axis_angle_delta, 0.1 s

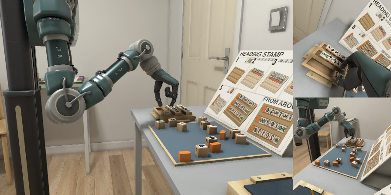R 434 -111 66, -1 2 -100, 100 1 -1, 17, tips 14 25 124, 15 69 126, 7 45 69, -10 42 60, -22 41 54. Base. Camera 196 -936 263, 19 96 -20, 98 -19 0

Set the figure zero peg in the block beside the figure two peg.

position: 1.9 -1.5 0.8; rotation: 0.01 0.01 1.00 4.3; gripper: 1.7; thumb: 0.0 0.0 0.0; index: 0.0 0.0 0.0; middle: 0.0 0.0 0.1; ring: 0.0 -0.2 0.4; little: 0.1 -0.2 0.4
base: 0.0 0.0 0.0
